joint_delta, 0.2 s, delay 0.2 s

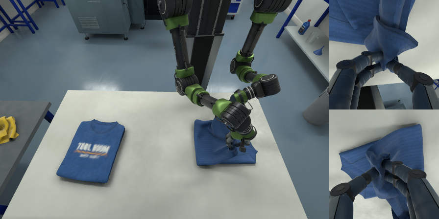R joints -18 24 96 31 -93 135, 583 5 991, 0 0 -100, -30 -95 0, 3, tips 0 -16 144, 12 4 147, -12 4 147. L joints -9 -5 127 60 -97 128, 393 26 990, -5 -37 -93, 11 -92 37, 0, tips 0 10 144, 12 -8 145, -12 -6 146. Torso joints 658. Base. Camera 842 -340 1677, -58 6 -81, 10 99 0

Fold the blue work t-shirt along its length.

R486502483486516500497t500517493i500485492m500485492 L522490490515498472500t500484492i500512495m500514494 B500500500
